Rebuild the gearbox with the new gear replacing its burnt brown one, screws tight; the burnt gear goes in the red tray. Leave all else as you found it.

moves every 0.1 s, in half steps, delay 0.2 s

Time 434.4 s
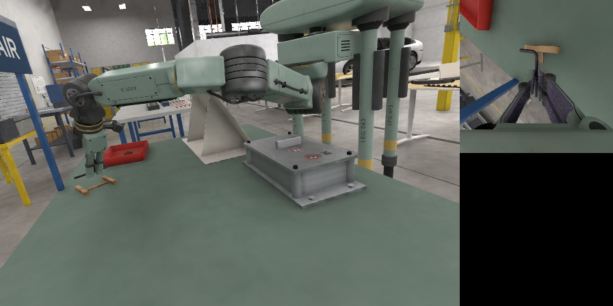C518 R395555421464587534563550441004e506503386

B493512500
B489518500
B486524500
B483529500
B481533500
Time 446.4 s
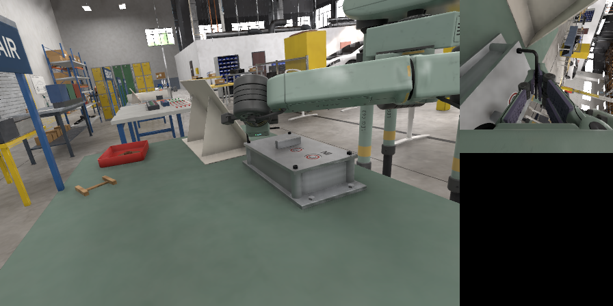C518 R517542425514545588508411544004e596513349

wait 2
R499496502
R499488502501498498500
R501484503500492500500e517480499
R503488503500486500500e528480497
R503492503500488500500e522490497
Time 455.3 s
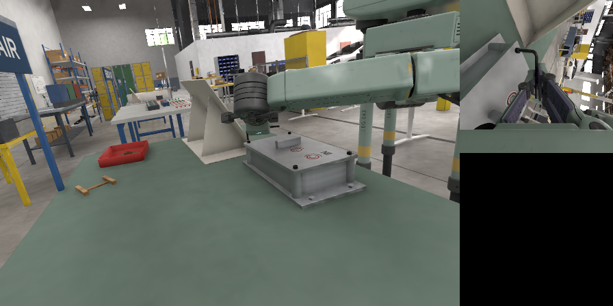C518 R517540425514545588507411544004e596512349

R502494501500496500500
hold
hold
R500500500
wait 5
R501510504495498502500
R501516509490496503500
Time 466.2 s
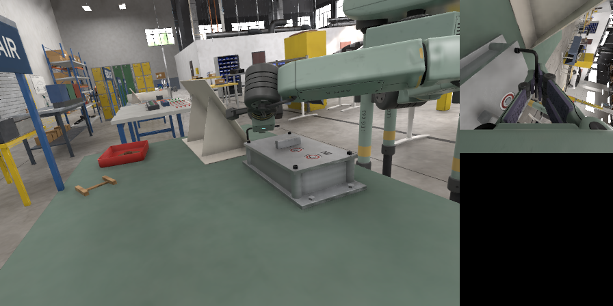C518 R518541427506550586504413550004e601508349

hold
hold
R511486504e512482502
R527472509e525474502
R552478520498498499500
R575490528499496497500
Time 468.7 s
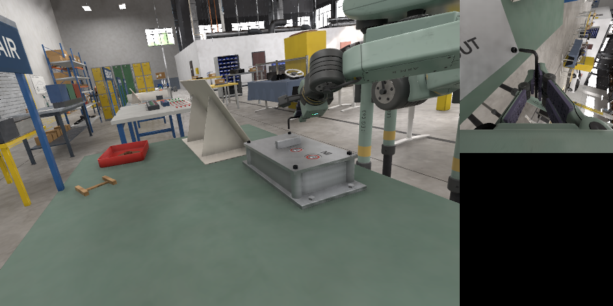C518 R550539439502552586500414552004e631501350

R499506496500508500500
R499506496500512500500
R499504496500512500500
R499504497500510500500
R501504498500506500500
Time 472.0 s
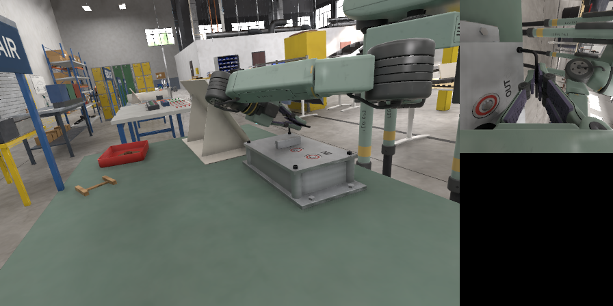C518 R543542430580551531547414520004e569510362

R506498502500488500500
R502494501
R502492501
R502492501
R500492500
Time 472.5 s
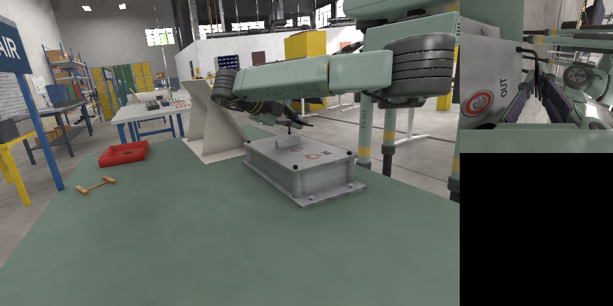C518 R544542431576551540545414525004e574509359

R500494500
hold
hold
R501476496500482500500
R506454489500462500500
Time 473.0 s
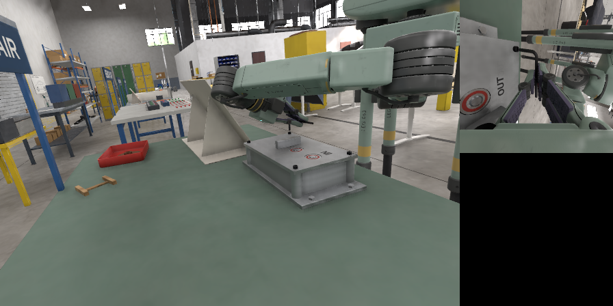C518 R544540431576551540545414525004e574509359

R524458462500450500500
R540480431500446500500e651482454
R549494411502442501500e675490463
R556498403501442498500e680498479
R558498399501442498500e676502499
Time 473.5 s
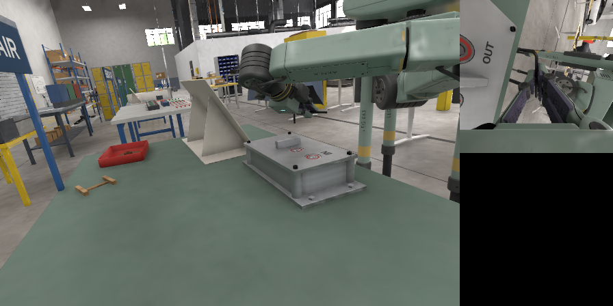C518 R549533422558552563534415539004e597503351

R554500402500444500500e663500517
R552500408498446499500
R548502415499446497500
R539510429501444498500
R526518450500448500500
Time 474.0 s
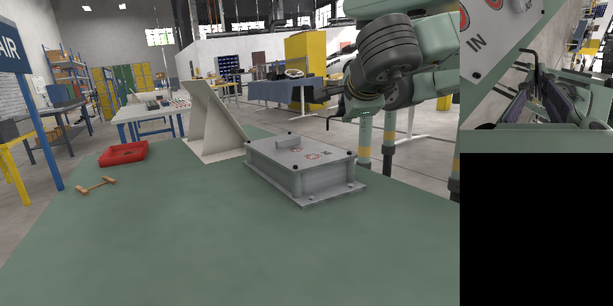C518 R565533394511552585505415552004e644504352

R511526474498464499500
R503528491498482499500e528504516
R499520497500494500500e509500505
R498510499
R500504500
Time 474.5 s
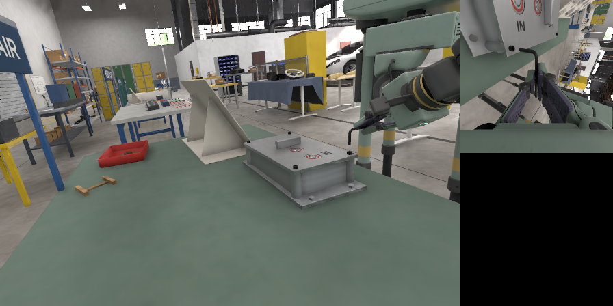C518 R570538384483552584487414550004e666506361

hold
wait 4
R500506500
R500510500
R500510500500502500500
R501508498500506500500
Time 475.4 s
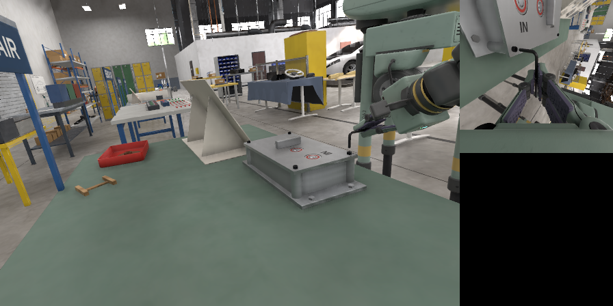C518 R570540384482552584487414550004e666506362

R501506496501508498500
R499504496501510498500
R499504496498512499500
R501506496500512500500
R501504498
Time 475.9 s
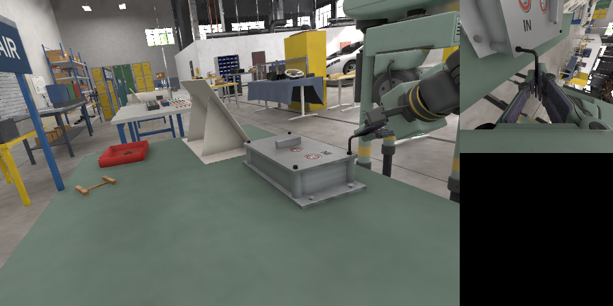C518 R570542384488552585490414551004e664508359

R500502500500502500500
hold
R500500500
hold
hold
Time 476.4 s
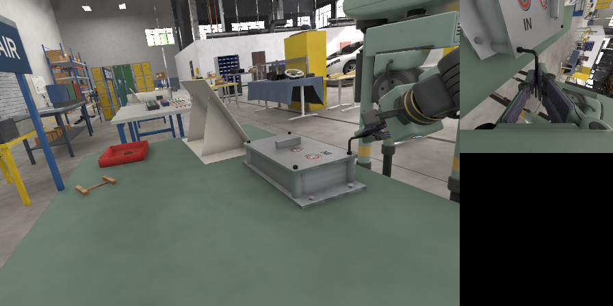C518 R570542383492552585493414551004e661509358

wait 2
R499500496500508500500
R501500492500518500500
R499500489500524500500
R498500489498528499500
R498500489498530499500
R496500486500532500500
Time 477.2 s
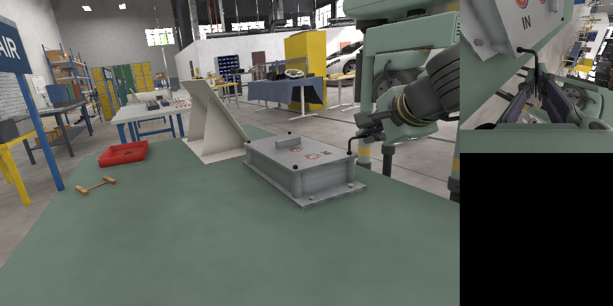C518 R570542382502551586499414551004e655510355

R496500486499532502500
R496500488499532502500e446496486
R494500487499532502500e442478491
R494500487498530499500e449470495
R494500492497518501500e465476499
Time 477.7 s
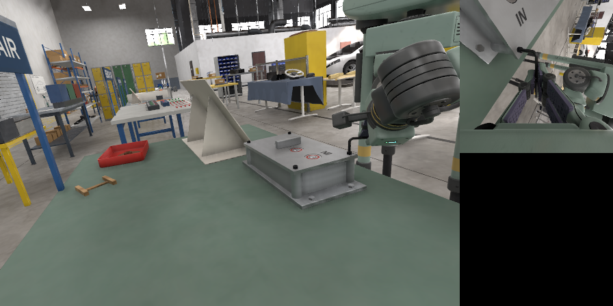C518 R569542379527551581513414550004e641510349

Re491486501
R501500503499492502500e510478508
R504500506500482500500e530478512
R504500506500482500500
R502498505500488500500
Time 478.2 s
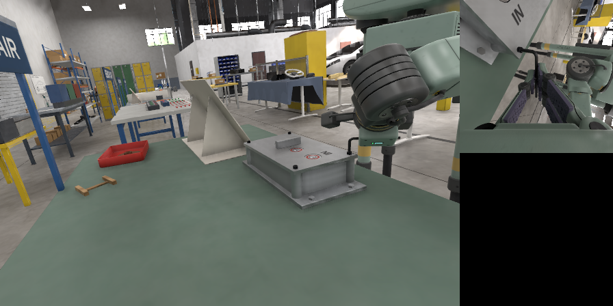C518 R568542378536552578519415548004e635504349

R501494503
R502492501
R500492500
R500492500
hold
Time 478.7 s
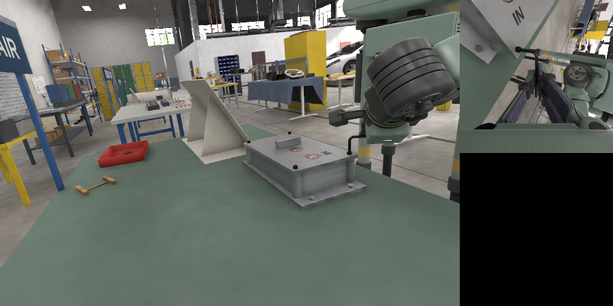C518 R569541379529552580515415550004e639502351

R500498500
hold
hold
R499494508500482500500
R499488516500462500500
R499490521500446500500e585476537
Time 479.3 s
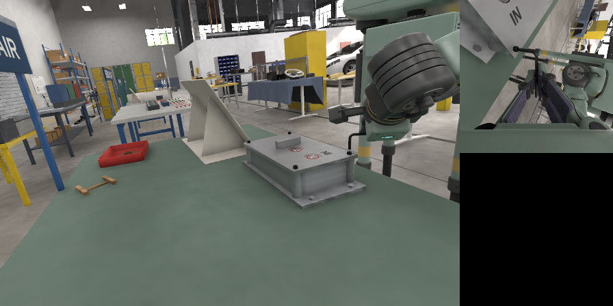C518 R569540379529552581514415550004e639502351

R497494522502436501500e600480549
R495498521502430501500e615510554
R497498522502430501500e617514565
R497498520502432501500
R497500520500432500500
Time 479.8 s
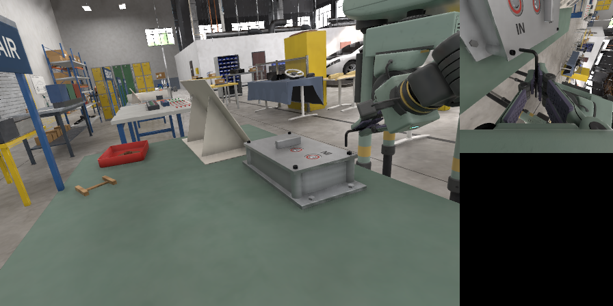C518 R568538384492552585492415551004e662499361

R497502516500440500500
R498504512501452503500e565502575
R499504508501472503500e541518541
R500502506500492500500e516520510
Re503512497
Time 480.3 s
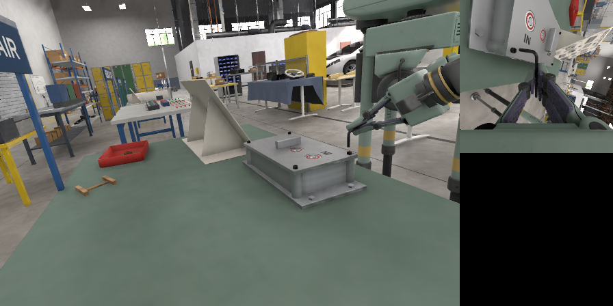C518 R567539389442551564463414536004e686497383

hold
hold
hold
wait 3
R503506499
R503510499
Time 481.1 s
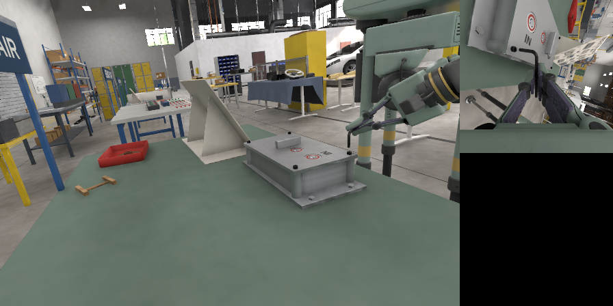C518 R567539390440551562462414534004e688500384

R503510499500502500500
R501508498500504500500
R501506498500508500500
R503506497500512500500
R503504497500512500500
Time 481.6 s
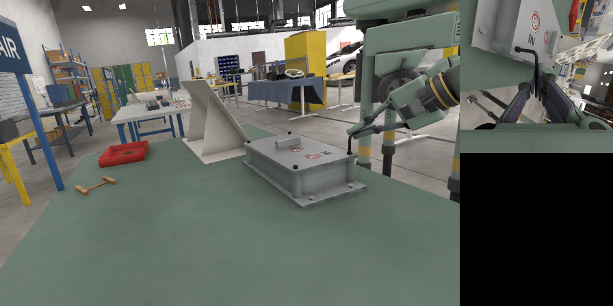C518 R568541389442551563463414535004e688501383

R503504497500510500500
R501504498500506500500
hold
hold
hold
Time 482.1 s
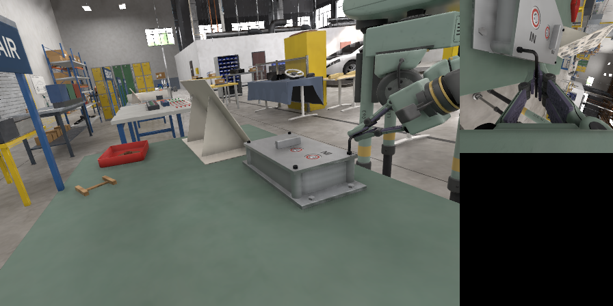C518 R568542389447551568467414538004e685503379

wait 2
R501500498
R504500495500504500500
R504500493500510500500
R505500491500516500500
R504500489499524497500
R505500485498530499500
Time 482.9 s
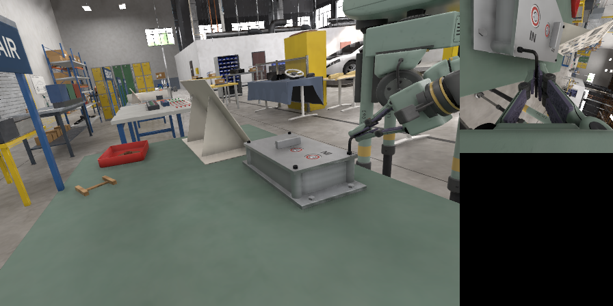C518 R569542388451550571469414540004e684504377

R505500485498534499500
R506500483500534500500
R504500482499534502500
R502500482497534501500e444502460
R502500482497534501500e443498464
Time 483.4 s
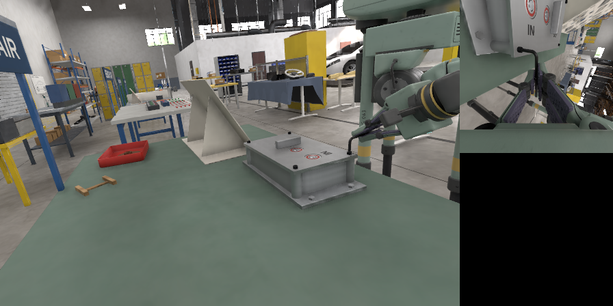C518 R570542385473550582481414546004e673507366

R500500481497532501500
R501500485497522501500
R499500489497508501500
R500500500499492502500
R502500507499482502500
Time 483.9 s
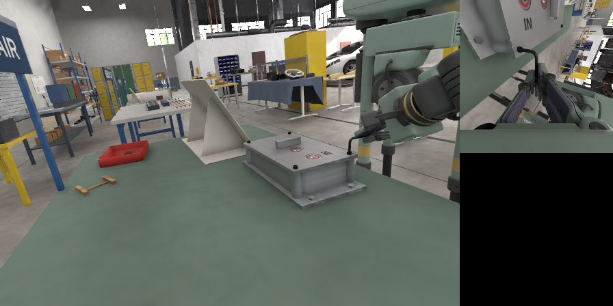C518 R570542383493551586492414550004e660508358

R500498506499484502500
R501496504500490500500
R499494502
R500494500500498500500
R500492500
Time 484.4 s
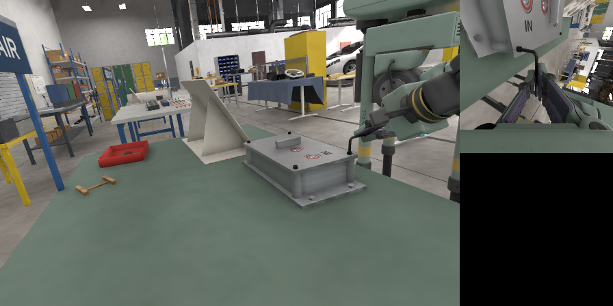C518 R570542384483551585487414549004e666507361

R502492501
R500494500
R500498500
hold
hold
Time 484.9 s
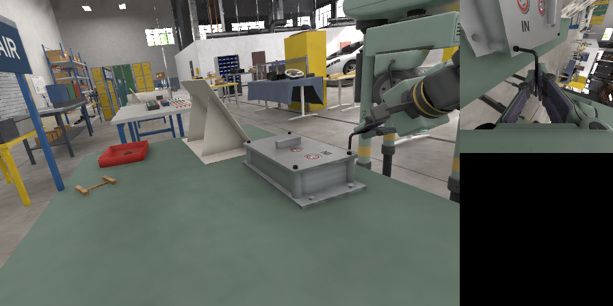C518 R570540384483551584487414549004e666506361

Re499516496
Re503546491
Re501572485
Re498580487
Re495576490
hold
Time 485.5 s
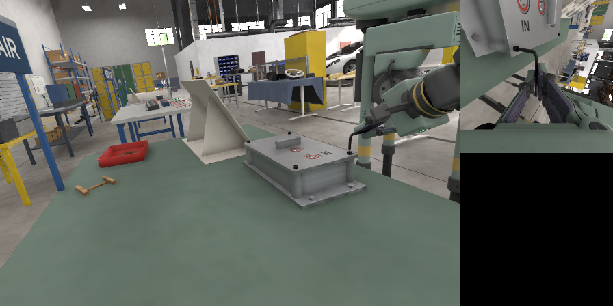C518 R570540384483551584487414549004e667515360

hold
hold
hold
hold
R485484499500478500500
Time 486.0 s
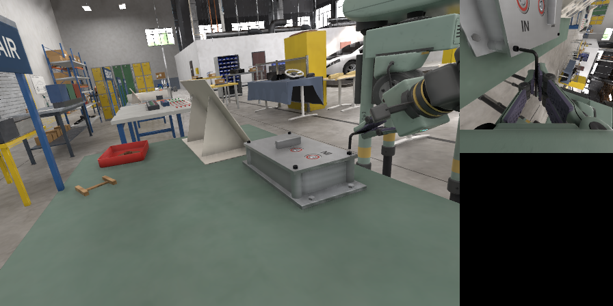C518 R570540384483551584487414549004e666525358

R466470499500456500500
R444476498498440499500
R425490498501432498500
R417498497501430498500
R417500495500430500500
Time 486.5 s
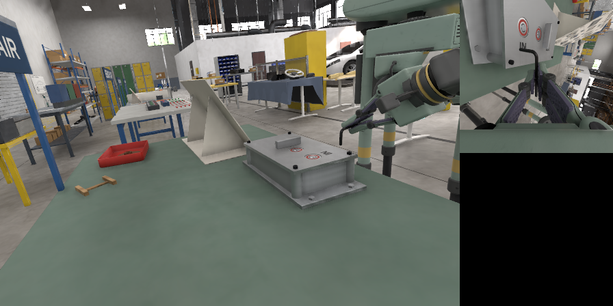C518 R561536384456552573470415543004e672521363

R415500494500426500500e507560498
R420500494500428500500
R425498491499432502500e482510485
R436500497500438500500e474478483
R448500497501452503500
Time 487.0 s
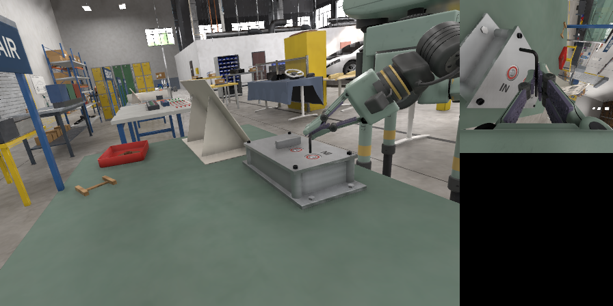C518 R539537382422553533449416515004e676520366

R468512500499474502500
R484516503499486502500
R494510500
R496504499
hold
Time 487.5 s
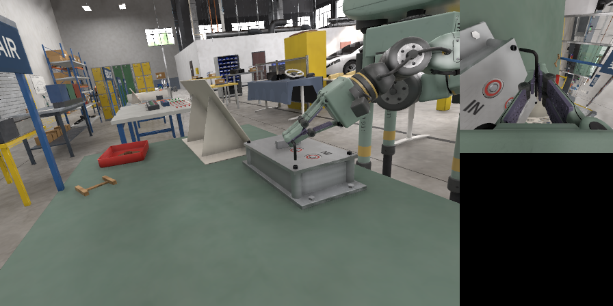C518 R529539382415552508447415499004e670507364

hold
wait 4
R502508501501500498500
R502514501
R502512501501504498500
R502508501499506497500
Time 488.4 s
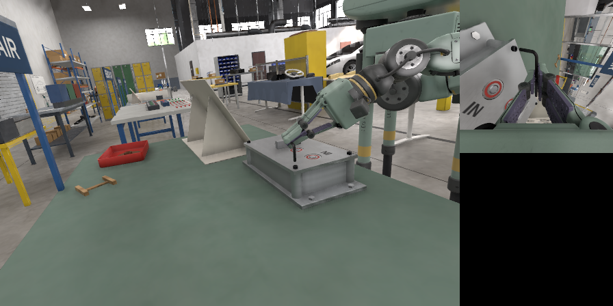C518 R529540382416553508447415499004e670507364

R503506499498508499500
R503504499500510500500
R504504499502512501500
R504504499500512500500
hold
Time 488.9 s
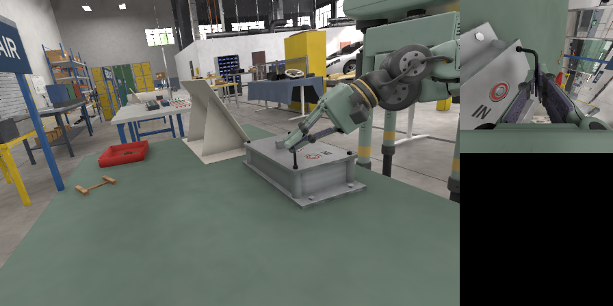C518 R529542382417554513446416503004e670511363

hold
hold
hold
hold
hold
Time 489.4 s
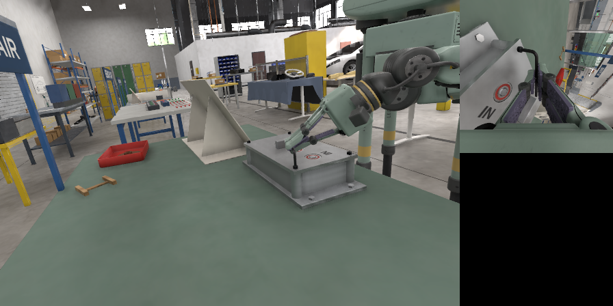C518 R530542382417554517446416506004e670516362

R505500498500510500500
R510500497500522500500
R513500494500530500500
R513500494500534500500
R513500492500536500500
R513500492498536499500
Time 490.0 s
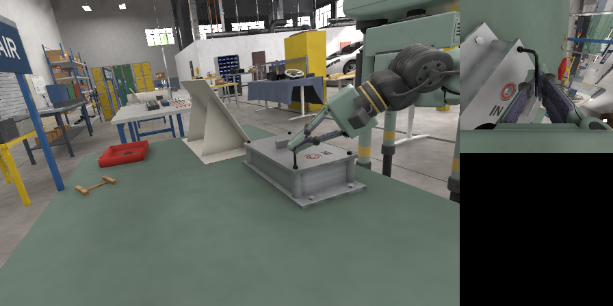C518 R532542381422553532448416515004e669526360

R514500490498536499500
R514500490498536499500
R512500489498536499500
R513500487498536499500
R511500487498536499500
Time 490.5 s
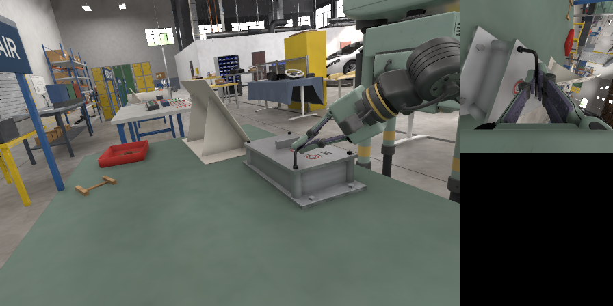C518 R535542379436553556457415531004e660539356

R511500485498536499500
R510500484498538499500
R510500482498538499500
R508500482498536499500
R506500481498534499500
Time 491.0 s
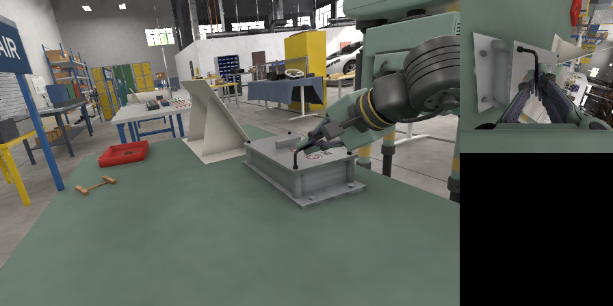C518 R536542377457553573468415542004e646541350

R505500485496522499500
R503500492
R502500501496492501500
R500500506498482499500
R500498506498484499500
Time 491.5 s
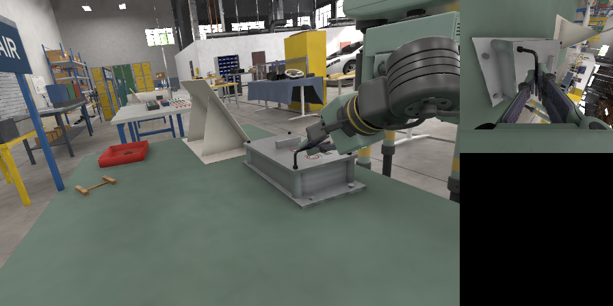C518 R537542375473553581478415548004e636540347

R501498504501488498500
R501494503501494498500
R502492501
R502490501
R500492500
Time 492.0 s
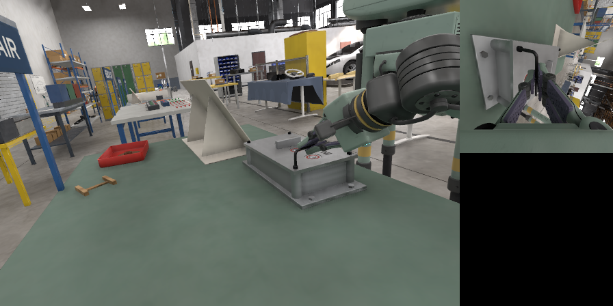C518 R537542376465553577473415546004e641540349

R497496501
hold
hold
hold
R494480500496508499500
R486464504489520496500
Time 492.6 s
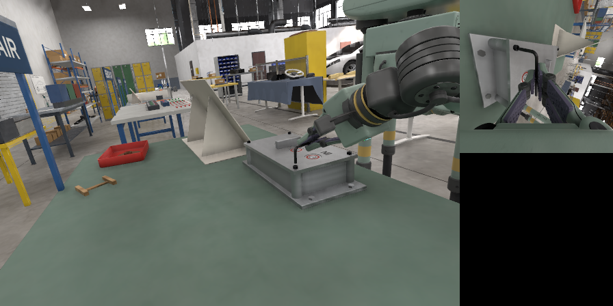C518 R537540376465554577473416546004e641539348

R466472512480538491500
R447488518472554490500
R438498521467562493500
R436502520463566496500e352404519
R436502520462564500500e373384537
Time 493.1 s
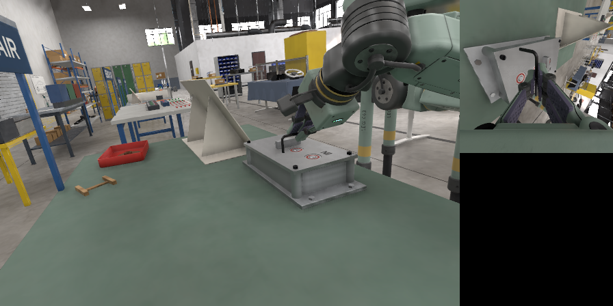C518 R530535378489565575483424563004e621527345

R437502519463562504500e383392551
R437506517465564509500e395426555
R435510516466564514500
R433514515468564519500
R433516515470564521500
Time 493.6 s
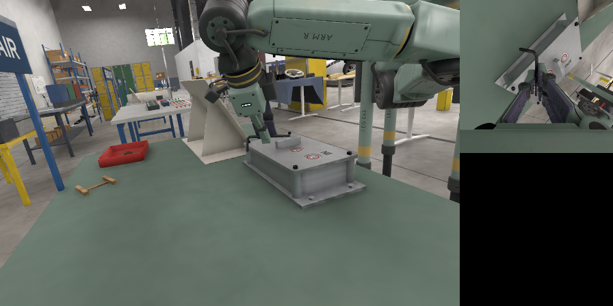C518 R513535383526586544530450581004e586502355

R435520516473564524500
R433522515475566530500
R433524515479566531500
R435526516483564532500
R435528516488564536500
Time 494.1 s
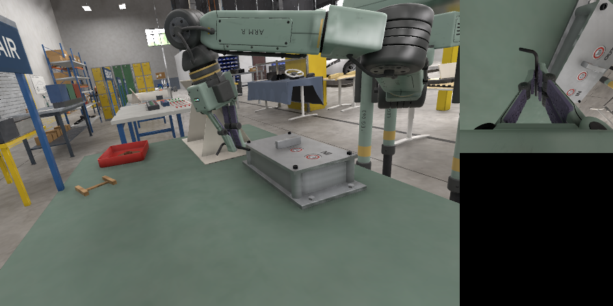C518 R495540388521598503581481556004e569498366

R435528516492564537500
R437530517496564537500
R436530520502566537500
R437530519507564536500
R437530519509564537500
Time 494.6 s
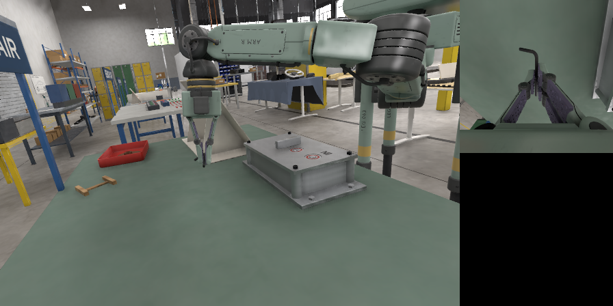C518 R479546392490599489599511506004e568502365

R438530521513564536500
R441528518517560531500
R448524516515548524500
R462520512509530516500
R478510507506514508500
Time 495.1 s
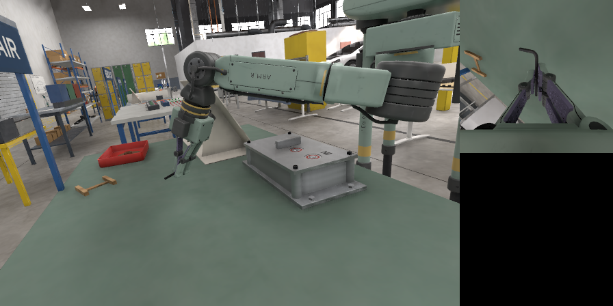C518 R461555399458589517574545449004e570520359

hold
R500502500
hold
hold
hold
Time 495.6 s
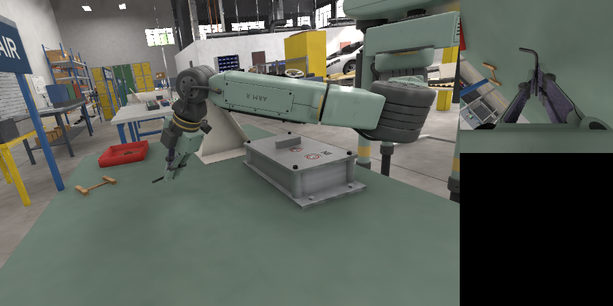C518 R455557401455585528562552442004e568526360

B501498500
B503494500
B507488500
B511481500
B514476500
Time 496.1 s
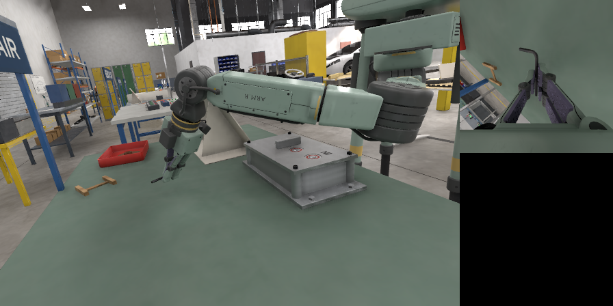C518 R454557401454585528562552442004e567526361

B517471500
B519467500
B521464500
B523461500
B523459500
